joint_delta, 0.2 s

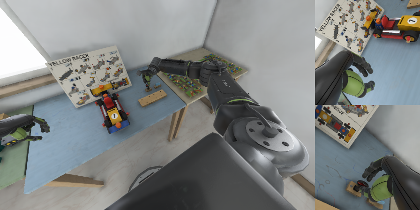R joints 77 43 -91 68 64 -45 36, 653 -303 71, 0 0 -100, 100 0 0, 18, tips 15 31 125, 24 64 126, 7 63 126, -10 40 63, -21 39 57. L joints 90 70 -91 111 84 -52 8, 483 267 180, 0 1 -100, -83 56 0, 16, tips 15 -32 124, 24 -62 125, 6 -62 125, -10 -40 66, -22 -39 60. Torso joints 367. Base. Camera 87 -40 589, 53 -33 -78, -53 -85 0

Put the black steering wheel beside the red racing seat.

R500500500499501501499504t500497499m499502500r500500502l500500502 L500500500500500500500499t500500500i500500500m500500500r500500499l500500499 B500500500
